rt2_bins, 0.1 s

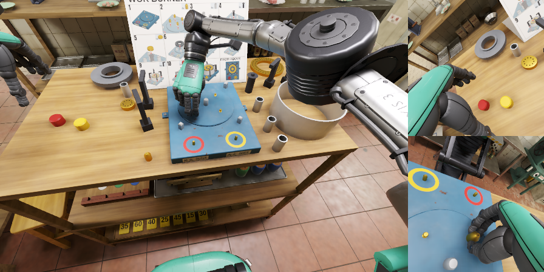R 545 -64 53, -1 -1 -100, -91 42 0, 9, tips 14 35 123, 24 60 124, 6 59 123, -9 40 62, -21 40 56. L 543 299 179, 0 0 -100, -100 -2 0, 96, tips 15 12 123, 21 -106 124, 4 -106 125, -13 -107 122, -28 -104 102. Base. Head -10 42. Camera 148 -13 422, 61 -13 -78, -17 -99 3

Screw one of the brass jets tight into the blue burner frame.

0 128 128 128 127 127 87 255 128 129 128 128 127 128 128 128 128 128 128 127 128 128 127 128 128 128 128 128 128 0 128 128 128 128 128 128 128 128 128 128 128 128 128 128 128 128 128 128 128 128
